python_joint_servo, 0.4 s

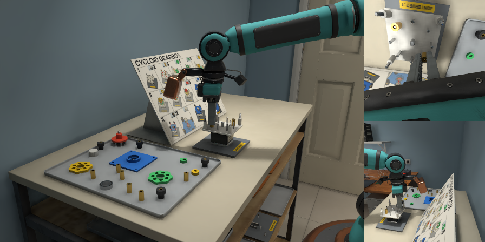R joints -36 -2 104 0 78 6, 524 334 91, 0 -1 -100, -50 86 0, 11. Base. Camera -6 1088 399, 62 -72 -32, -76 -65 0
arm.servo_j([-0.628, -0.038, 1.817, -0.005, 1.362, 0.103])
arm.gripper.move(0.011)
base.move(0.000, 0.000, 0.000)

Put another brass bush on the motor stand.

arm.servo_j([-0.628, -0.037, 1.821, -0.005, 1.357, 0.103])
arm.gripper.move(0.000)
